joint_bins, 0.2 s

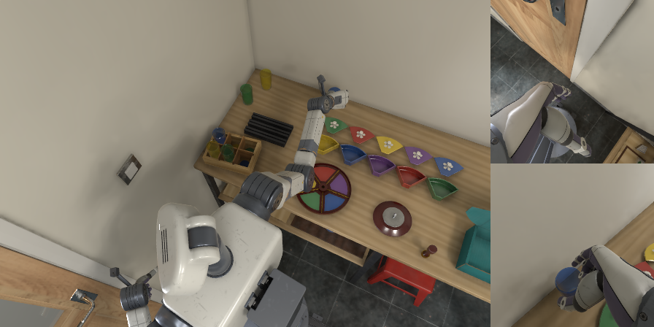R joints -4 34 73 63 -17 -46 97, 141 -922 98, 41 -57 -71, -81 -59 0, 44, tips 15 6 124, 15 87 125, 7 43 75, -10 40 66, -22 39 60. L joints -6 33 -27 135 22 -91 122, 356 129 96, 12 -71 -70, -34 -69 64, 96, tips 15 12 123, 21 -106 124, 4 -106 125, -13 -107 122, -28 -104 102. Torso joints 851. Base. Camera -182 72 1430, 32 -33 -89, -84 -53 -10

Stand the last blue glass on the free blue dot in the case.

128 129 128 127 128 128 128 117 128 128 128 128 128 128 128 128 128 128 128 128 128 128 128 128 128 128 128 128 128 128 255 128 128 128 128 128 128 128 128 128 128 128 128 128 128 128 128 128 128 128
